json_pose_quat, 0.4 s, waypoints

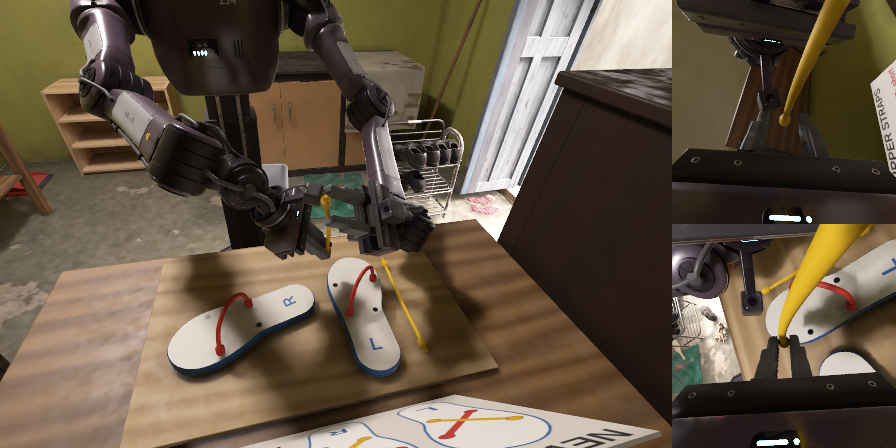R 593 131 103, -4 61 -79, 88 -35 -32, 13. L 665 125 246, 23 -81 54, 84 -12 -53, 36. Camera 1031 9 511, -75 25 -61, 29 96 3
{"right": {"position": [0.593, 0.131, 0.103], "rotation": [0.287, -0.808, -0.492, -0.150], "gripper": 0.013}, "left": {"position": [0.665, 0.125, 0.246], "rotation": [0.483, 0.143, 0.455, -0.734], "gripper": 0.036}}

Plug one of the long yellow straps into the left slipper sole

{"right": {"position": [0.594, 0.131, 0.102], "rotation": [0.284, -0.806, -0.497, -0.151], "gripper": 0.000}, "left": {"position": [0.670, 0.112, 0.255], "rotation": [0.483, 0.143, 0.456, -0.734], "gripper": 0.023}}
